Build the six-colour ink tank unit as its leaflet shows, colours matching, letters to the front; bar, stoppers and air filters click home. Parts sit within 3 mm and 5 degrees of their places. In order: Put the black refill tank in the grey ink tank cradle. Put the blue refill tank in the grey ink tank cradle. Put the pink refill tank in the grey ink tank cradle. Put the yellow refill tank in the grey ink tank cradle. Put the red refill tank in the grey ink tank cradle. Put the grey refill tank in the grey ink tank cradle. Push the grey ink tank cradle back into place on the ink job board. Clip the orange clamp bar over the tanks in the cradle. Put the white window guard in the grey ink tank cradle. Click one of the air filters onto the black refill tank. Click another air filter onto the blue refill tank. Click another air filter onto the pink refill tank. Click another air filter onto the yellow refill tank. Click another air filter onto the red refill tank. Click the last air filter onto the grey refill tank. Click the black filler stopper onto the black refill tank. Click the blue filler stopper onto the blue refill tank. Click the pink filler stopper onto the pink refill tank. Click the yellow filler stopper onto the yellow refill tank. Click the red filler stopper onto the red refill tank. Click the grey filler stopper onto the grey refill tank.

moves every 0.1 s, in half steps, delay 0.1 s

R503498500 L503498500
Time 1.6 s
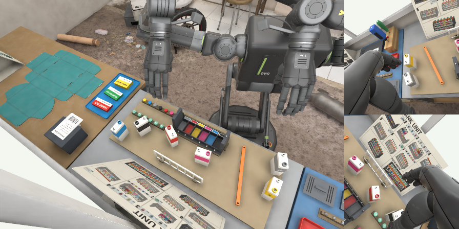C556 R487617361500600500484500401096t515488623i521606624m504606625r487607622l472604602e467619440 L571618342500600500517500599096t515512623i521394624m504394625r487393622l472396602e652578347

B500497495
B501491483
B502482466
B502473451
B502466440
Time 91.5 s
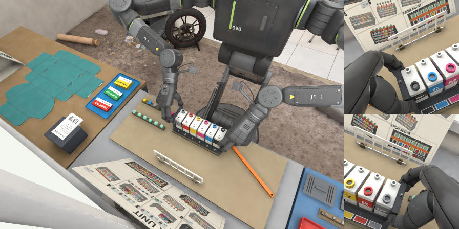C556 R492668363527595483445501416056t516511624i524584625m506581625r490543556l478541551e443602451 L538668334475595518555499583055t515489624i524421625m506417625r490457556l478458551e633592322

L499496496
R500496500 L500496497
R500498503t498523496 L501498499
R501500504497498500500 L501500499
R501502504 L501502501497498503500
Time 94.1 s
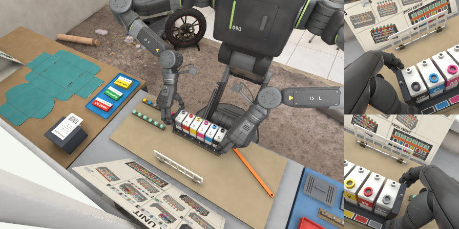C556 R492669363527595483445500416077t515501624i524593625m506593625r490541564l478540557e443603451 L538669333474595517555500584076t515499625i523408625m507408625r490460564l479461558e633593322

R501496501l501500501 L501496501
R501490501r500500501l501500501 L501490501
R500482503 L501482501
R499474504501500501500l500499501 L503474500499500499500
R494468506501500504500 L508468497499500496500
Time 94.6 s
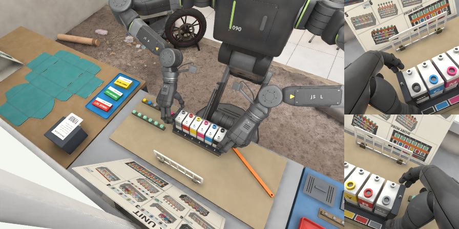C556 R492667363527595483445500416076t515501624i524593625m506592625r490540566l479540559e443602451 L538667333475595517555500584076t515499625i523408625m507408625r490459566l479461560e633592322

R486466511506500508500 L517466491494500492500
R478466517509500514500 L525466486490500487500e507460507
R476472516509500514500e500466503 L527472487491500486500
R480478514509500511500e500474503 L523478489493500487500
R485482513507500510500 L518484490494500492500
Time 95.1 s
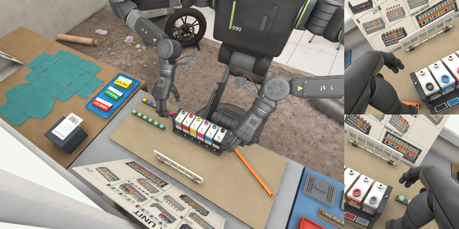C556 R487659367518598488445500416076t515501624i524593625m506592625r490540566l478539560e443596453 L543659330483598511555500584076t515499625i523408625m507408625r490459566l479461560e635584324

R489488509504500507500 L513488493496500493500
hold
R499498501501500501500 L503496500
hold
R501498501
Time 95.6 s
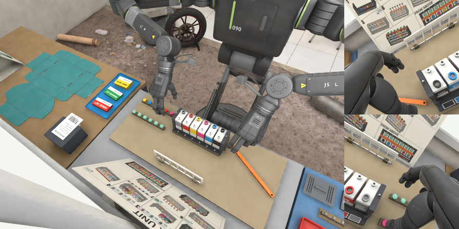C556 R485658368514599492445500416076t515501624i524593625m506592625r490540566l478539560e443593454 L545658329487599509554500584076t515499625i523408625m507408625r490459566l479461560e636582324

hold
hold
L499498501
R501500501
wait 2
R499496501 L503500500500502500500t500501500m500501500
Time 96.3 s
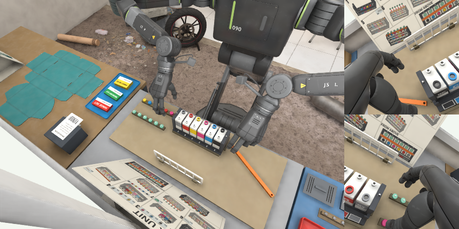C556 R485658368514599492445500416076t515501624i524593625m506592625r490540566l478539560e443594454 L545658329487599509554500584076t515499625i523408625m507408625r490459566l479461560e636582324

R487488510500500503500 L511508489497510497500t500495500i500506500m500506500
R472478520503500506500 L524520473496522496500t500489500i500511500m500512500
R455466531504500507500 L538532456493536493500i500511500m500512500
R442458539506500508500 L549542442490546490500t500490500i500511500m500512500e564538515
R434452544507500510500e502486541 L555554436487550490500t500490500i500512500m500511500e562546516
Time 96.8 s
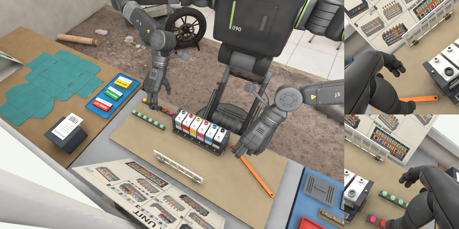C556 R477653373510599494445500416076t515501624i524593625m506592625r490540566l478539560e442592460 L551663321493600507570500571055t515490625i523419626m507420625r490459566l479461560e642583326

R432452546507500513500e506486571 L553562440486548492500t500490500i500505500m500505500e550542515
R438458543507500510500e508490564 L535566459491534494500t500491500i500505500m500504500e520534505
R449464534504500507500 L515560481496516499500t501492499i500506499m500506499r500500499l500500499
R465476521503500506500 L506546494t500500499i500503500m500502500r500501500l501500500
R480486511503500503500 L501528499t500494498i500503499m500503499
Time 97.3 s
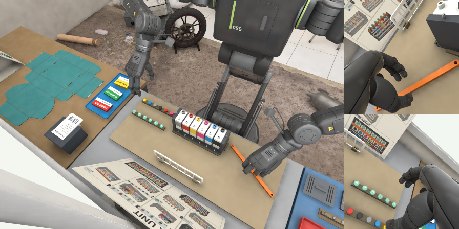C556 R461642383501600499445500416076t515501624i524593625m506592625r490540566l478539560e444588477 L560679310500600500588500548030t515476624i523431625m507431625r490460566l479461559e651593328

R492492506 L500510500t499501500i500498500m500498500r500500501l500500501
R500496503501500501500
Lm500498501
hold
L501500501t500498500i500502500m500502500
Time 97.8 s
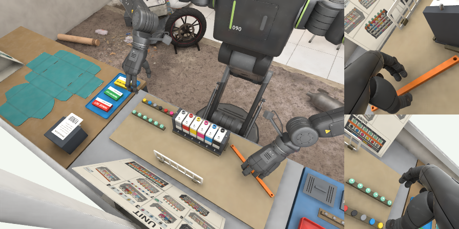C556 R460641384500600500445500416076t515501624i524593625m506592625r490540566l478539560e444588479 L560682310500600500588500548032t515476624i523430625m507430625r490460567l478461560e650596327

L501508501t500496500i500504500m500505500
L501516501t500496500m500505500
L500516500t500496500i500504500m500505500
L500512500t500497500i500504500m500505500
Lt500497500i500504500m500505500
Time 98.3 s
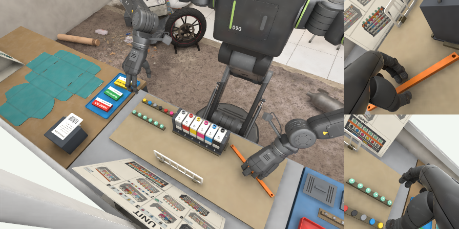C556 R460641384500600500445500416076t515501624i524593625m506592625r490540566l478539560e444588479 L560685310500600500588500548022t515472624i523435625m507436625r490460567l478461560e650597327

Lt500497500i500504500m500505500
Lt500496500i500504500m500505500
Li500504500m500505500
R500498500 Lt500496500i500504500m500506500
Lt500496500i500504500m500501499
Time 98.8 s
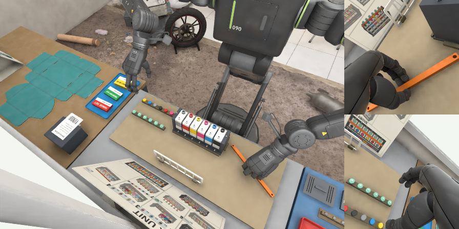C556 R460641384500600500445500416076t515501624i524593625m506592625r490540566l478539560e444588479 L560685310500600500588500548011t515468624i524441625m507442626r490460567l478461560e650598327

Lt500501500i500504500m500500499
Li500505500
Lt500495499i500502499m499505499r500500499l500500499
Lt501487497i499503498m499507498r500500497l500500497
Lt502483495i499504497m499508497l501500497
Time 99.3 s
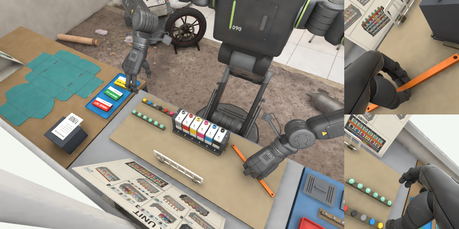C556 R460641384500600500445500416076t515501624i524593625m506592625r490540566l478539560e444588479 L560685310500600500588500548009t515468625i524444625m506444625r490460566l478461559e650598327

Li499505498r500500497
Li499506498m500508496r500500497l501499498
Lr500500497l501500498
Lr500500497l500500498
Lr500500497l500500498
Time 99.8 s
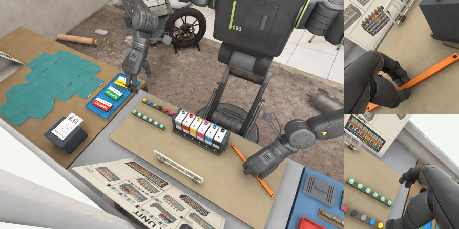C556 R460641384500600500445500416076t515501624i524593625m506592625r490540566l478539560e444588479 L560685310500600500588500548007t515466624i524444625m507444625r490460562l479460556e650598327

hold
Lt501485495r500499497l500499498
hold
hold
L500476500r499499499l500499498
L500450500
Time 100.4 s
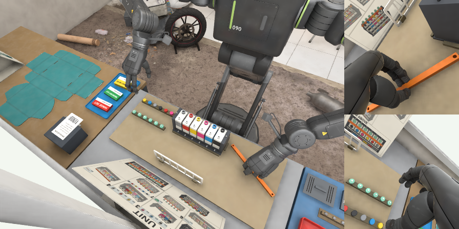C556 R460641384500600500445500416076t515501624i524593625m506592625r490540566l478539560e444588479 L560685310500600500588500548007t515466624i524444625m507444625r490459557l479459552e650598327

L500418500
L500398503r500498499e528462514
L494382506
L486388514500496500500
L458418537501486499500
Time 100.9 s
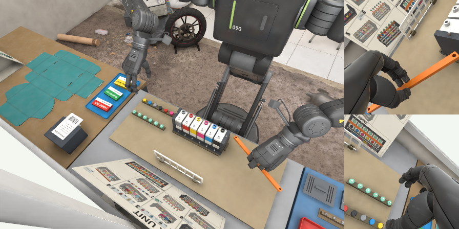C556 R460641384500600500445500416076t515501624i524593625m506592625r490540566l478539560e444588479 L560664311499600500588501548007t515466624i524444625m507444625r490457556l478458551e655589330

L428460561500476497500
L407484577499472499500e384480461
L402494580500470500500e370482464
L406496579500470500500e356490476
R501498501 L407498580500470500500e346496489
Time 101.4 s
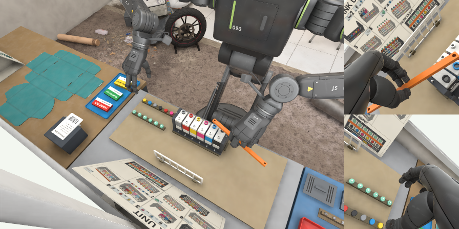C556 R460641384500600500445500416076t515501624i524593625m506592625r490540566l478539560e444588479 L541653326500600500576500565007t515466624i524444625m507444625r490457556l478458551e635583324

L409498579499468501500e343498503
L412500576500470503500e353502515
L430514563501476501500e379514521
L454530544500484500500e412522521
L479530521500492500500
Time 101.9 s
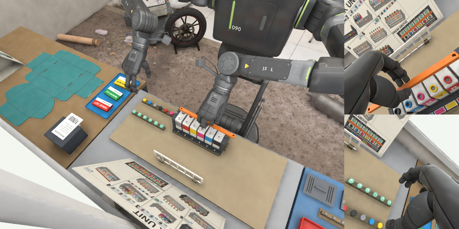C556 R459641384500600500445500416076t515501624i524593625m506592625r490540566l478539560e444588479 L519653344500600500558500581007t515466624i524444625m507444625r490457556l478458551e597583325

L494522506
L503512500
hold
hold
hold
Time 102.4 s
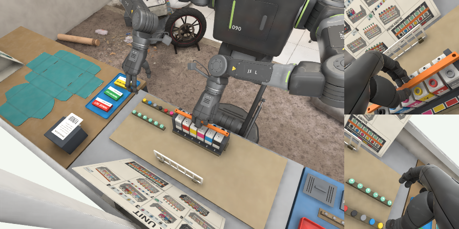C556 R460641384500600500445500416076t515501624i524593625m506592625r490540566l478539560e444588479 L515659348500600500554500584007t515466624i524444625m507444625r490457556l478458551e591587326

L503498500
L503498497
L503500497499502499500
L501502499
L501504501500500500500
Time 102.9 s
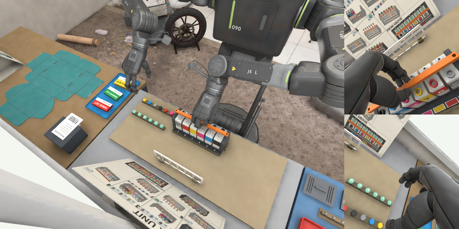C556 R459641384500600500445500416076t515501624i524593625m506592625r490540566l478539560e444588479 L515660348501600500554500584007t515466624i524444625m507444625r490457556l478458551e591587326

L503508500
L503510500
hold
hold
hold
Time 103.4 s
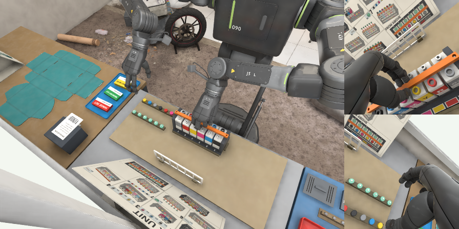C556 R459641384500600500445500416076t515501624i524593625m506592625r490540566l478539560e444588479 L515662348501600500554500584007t515466624i524444625m507444625r490457556l478458551e591588326

L501502501t501491498i499503499m499505498
Lt500499500i500501500m500501500
L503502500t500501500i500499500m500499500
Lt500501500i500498500m500498500
L504498501t500501500i500497500m500498500
L504494501t500502500i500496501m500497500
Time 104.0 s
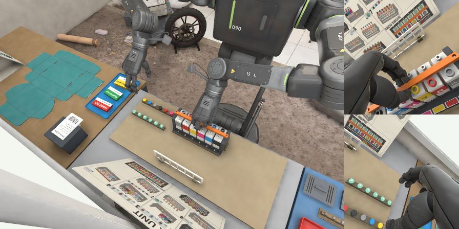C556 R459641384500600500445500416076t515501624i524593625m506592625r490540566l478539560e444588479 L515662348501600499554500584010t515468625i524444625m507443626r490457556l478458551e591589326

L503486503t500503499i500495500m500497499
L503482503501500501500t500501499
L503486503m500499500
Lt500499500m500498500r500502503l500501503
Lr500503504
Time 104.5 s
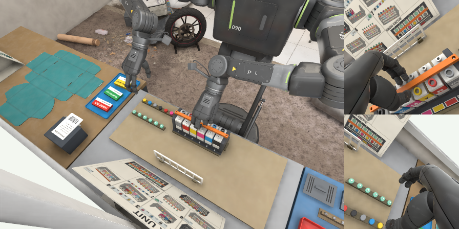C556 R459641384500600500445500416076t515501624i524593625m506592625r490540566l478539560e444588479 L515659348500600500554500584016t515470624i524438625m507439625r490457556l478458551e591588326

L503498500r500502507l501502506
Li500499501l500501504
Lr500501503l500500503
L504498499r500500502l500500502
Lr500500502
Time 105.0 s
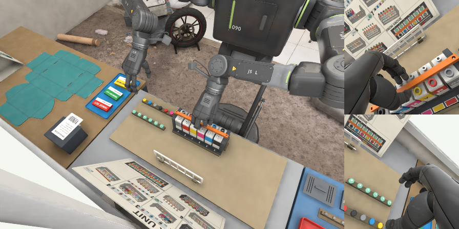C556 R459641384500600500445500416076t515501624i524593625m506592625r490540566l478539560e444588479 L515659348500600500554500584017t515469624i524437626m507437625r490460563l478460557e591588326

Lr500500502
Ll501500501
Lr500500501
hold
L503496500t500496501i500506500m500504501l500500501
L503494500
L503494500t500496500i500507499m500505500
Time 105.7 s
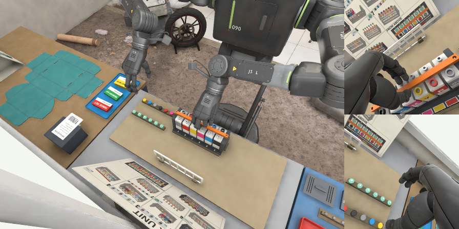C556 R459641384500600500445500416076t515501624i524593625m506592625r490540566l478539560e444588479 L515659348500600500554500584013t515468625i524440626m507439626r490460566l479461559e592587326

Lt500494500i500507500m500506500
Lt500494500i500506500m500506500
L503502500t500495500i500505500m500506500
L503508500t500496499i500502499m500502499
L504514501t500494498i499504498m499503498r500500499l500500499
